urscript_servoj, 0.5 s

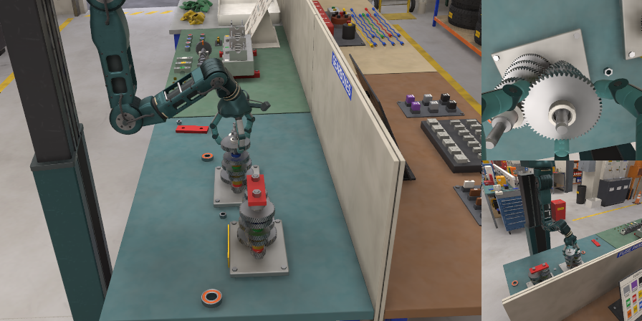R joints 6 -6 127 26 -90 144, 376 16 193, 0 0 -100, -80 -60 0, 78, tips 0 -46 152, 41 24 152, -42 24 152. Torso joints 828. Base. Camera 201 -1336 914, 12 86 -50, 99 -16 -4
servoj([0.1103, -0.1019, 2.2143, 0.4555, -1.5693, 2.5131])
rq_move(121)
set_thumb([0.000, -0.046, 0.152])
set_index([0.041, 0.024, 0.152])
set_middle([-0.042, 0.024, 0.152])
set_torso([0.828])
set_base([0.000, 0.000, 0.0000])

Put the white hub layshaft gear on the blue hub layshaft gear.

servoj([0.1094, -0.1281, 2.1405, 0.4570, -1.4774, 2.4687])
rq_move(113)
set_thumb([0.000, -0.049, 0.152])
set_index([0.043, 0.025, 0.152])
set_middle([-0.044, 0.026, 0.152])
set_base([0.000, 0.000, 0.0001])
